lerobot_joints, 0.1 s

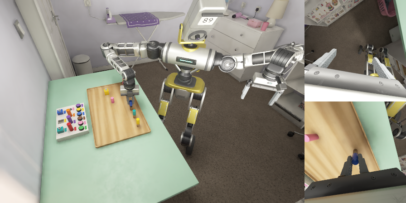R joints 70 79 -81 135 -100 85 30, 298 -281 73, 0 0 -100, -45 89 0, 19. L joints 20 110 6 120 120 -102 31, 282 372 297, 0 0 -100, 0 -100 0, 110. Torso joints 338. Base. Camera 988 94 781, -71 -23 -67, -34 94 3
{"right_j1.pos": 70.5, "right_j2.pos": 78.7, "right_j3.pos": -81.5, "right_j4.pos": 135.5, "right_j5.pos": -100.4, "right_j6.pos": 85.2, "right_j7.pos": 29.9, "right_grip.pos": 17, "left_j1.pos": 19.9, "left_j2.pos": 110.2, "left_j3.pos": 5.6, "left_j4.pos": 120.3, "left_j5.pos": 120.3, "left_j6.pos": -101.7, "left_j7.pos": 30.9, "left_grip.pos": 100, "t1.pos": 338.5, "forward.pos": 0.0, "left.pos": 0.0, "turn_left.pos": 0.0}

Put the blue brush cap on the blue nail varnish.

{"right_j1.pos": 74.9, "right_j2.pos": 80.5, "right_j3.pos": -77.0, "right_j4.pos": 135.9, "right_j5.pos": -93.2, "right_j6.pos": 90.3, "right_j7.pos": 23.5, "right_grip.pos": 0, "left_j1.pos": 19.9, "left_j2.pos": 110.2, "left_j3.pos": 5.6, "left_j4.pos": 120.3, "left_j5.pos": 120.4, "left_j6.pos": -101.7, "left_j7.pos": 30.9, "left_grip.pos": 100, "t1.pos": 338.5, "forward.pos": -0.2, "left.pos": 0.0, "turn_left.pos": 0.0}
